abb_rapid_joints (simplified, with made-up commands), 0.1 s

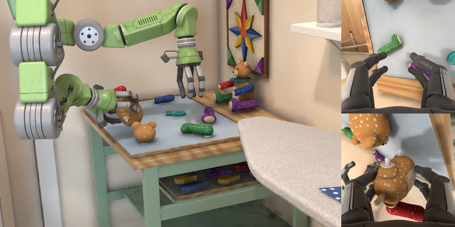R joints -66 -22 -6 124 116 59 98, 364 80 93, 80 39 -45, -59 65 -48, 65, tips 19 -40 146, 18 42 146, -18 43 146, -18 -41 146. L joints -12 11 55 37 147 128 56, 573 36 129, -2 -22 -98, 6 97 -22, 50, tips 19 33 146, 18 -32 147, -18 -32 147, -18 33 146. Torso joints 728. Base. Camera -137 -1600 577, 35 90 -28, 93 -37 -4
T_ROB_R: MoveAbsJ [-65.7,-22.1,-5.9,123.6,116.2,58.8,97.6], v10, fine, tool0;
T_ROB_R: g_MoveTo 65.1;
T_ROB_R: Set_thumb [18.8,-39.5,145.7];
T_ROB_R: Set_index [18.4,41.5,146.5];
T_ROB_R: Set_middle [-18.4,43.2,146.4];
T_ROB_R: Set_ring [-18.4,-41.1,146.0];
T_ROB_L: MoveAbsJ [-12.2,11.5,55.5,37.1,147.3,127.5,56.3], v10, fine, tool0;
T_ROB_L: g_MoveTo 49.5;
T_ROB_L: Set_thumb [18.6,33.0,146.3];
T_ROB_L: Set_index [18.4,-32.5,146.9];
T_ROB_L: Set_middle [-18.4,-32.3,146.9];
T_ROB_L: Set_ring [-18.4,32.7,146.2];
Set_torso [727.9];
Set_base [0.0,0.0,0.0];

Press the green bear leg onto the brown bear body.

T_ROB_R: MoveAbsJ [-65.6,-22.0,-5.9,123.6,116.3,58.8,97.5], v10, fine, tool0;
T_ROB_R: g_MoveTo 50.3;
T_ROB_R: Set_thumb [18.4,-6.0,136.6];
T_ROB_R: Set_index [18.4,-9.5,126.5];
T_ROB_R: Set_middle [-18.4,-7.8,128.4];
T_ROB_R: Set_ring [-17.4,8.9,128.0];
T_ROB_L: MoveAbsJ [-18.2,10.9,55.7,35.5,145.6,121.0,38.2], v300, fine, tool0;
T_ROB_L: g_MoveTo 49.6;
T_ROB_L: Set_thumb [18.6,33.5,146.8];
T_ROB_L: Set_index [18.4,-32.7,146.5];
T_ROB_L: Set_middle [-18.4,-32.5,146.5];
T_ROB_L: Set_ring [-18.4,33.0,146.3];
Set_base [0.1,0.0,0.0];
